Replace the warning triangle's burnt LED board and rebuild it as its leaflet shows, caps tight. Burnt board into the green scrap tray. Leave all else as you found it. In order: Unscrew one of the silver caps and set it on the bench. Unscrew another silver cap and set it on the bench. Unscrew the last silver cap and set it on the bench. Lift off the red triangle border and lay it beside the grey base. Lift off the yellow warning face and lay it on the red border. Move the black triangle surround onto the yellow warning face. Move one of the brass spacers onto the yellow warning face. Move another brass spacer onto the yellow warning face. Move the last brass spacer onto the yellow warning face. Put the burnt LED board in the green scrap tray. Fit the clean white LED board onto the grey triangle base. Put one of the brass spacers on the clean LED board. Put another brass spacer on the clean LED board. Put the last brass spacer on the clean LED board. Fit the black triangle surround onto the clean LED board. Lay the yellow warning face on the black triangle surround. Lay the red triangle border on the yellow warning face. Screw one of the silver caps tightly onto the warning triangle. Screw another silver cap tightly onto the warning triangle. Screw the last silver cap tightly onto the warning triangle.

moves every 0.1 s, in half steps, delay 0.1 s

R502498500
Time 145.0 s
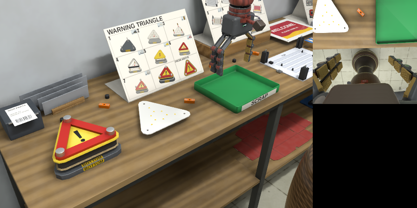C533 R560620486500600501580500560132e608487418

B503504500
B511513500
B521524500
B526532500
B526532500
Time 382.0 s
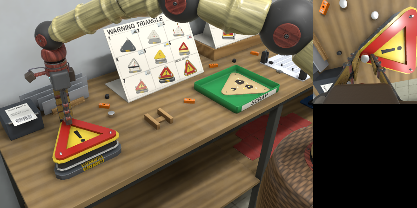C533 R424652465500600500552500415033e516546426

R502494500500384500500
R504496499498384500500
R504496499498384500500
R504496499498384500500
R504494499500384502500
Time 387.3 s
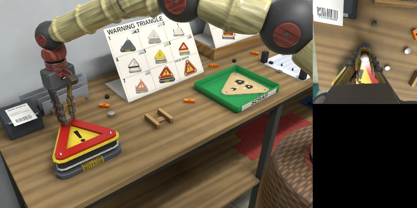C533 R424652465500600500580500560024e516546426

R504492499502614500500
R504492499500614500500
R504492499500616500500
R504492499500616500500
R504492499500616500500
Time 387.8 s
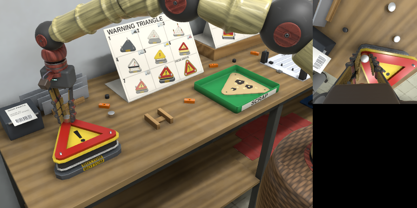C533 R424652465500600500592500461024e516546426

R504492499502616500500
R504492499502616500500
R504492499500616500510
R504492499500616500509
R504492499500600500500
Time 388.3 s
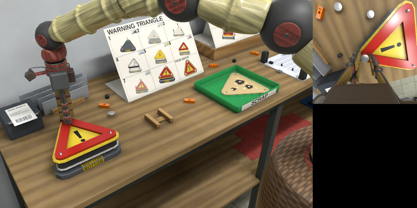C533 R424652465500600500512500401024e516546426

R504492499500522500500
R504496499500438500500
R504500499500394500500
R504498497500384500500
R504496497500384500500
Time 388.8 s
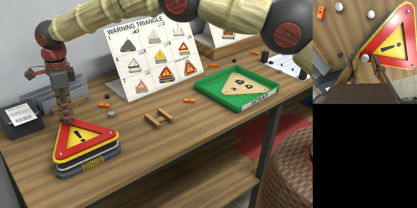C533 R424651465500600500552500415033e516546426

R504496499500384500500
R504496499500384500500
R504496499498384500500
R504496499498384500500
R504496501500386500500
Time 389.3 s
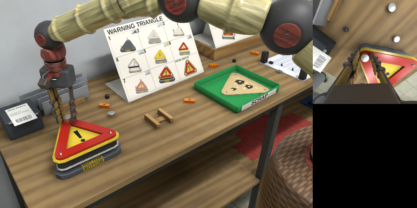C533 R424651465500600500600500503033e516546426

R504496499500386500500
R504496497498384500500
R504496499498384500500
R504496499500384502500
R504494499500384502500
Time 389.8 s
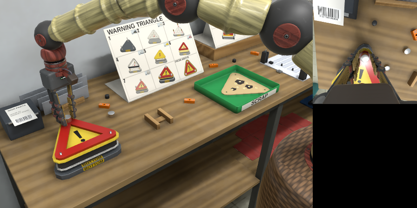C533 R424651465500600500548500588033e516546426

R504494497500384500500
R504496499500384500500
R504498499500384500500
R504496499498386500500
R504494499498386500484
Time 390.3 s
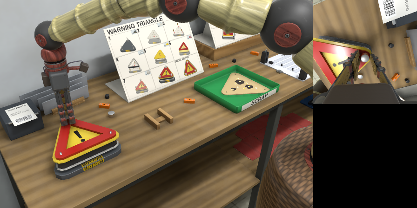C533 R424651465500600500448500585033e516546426

R504496499500384500500
R504496499500392502500
R504496497500430502500
R504494499
R504494499500496500500
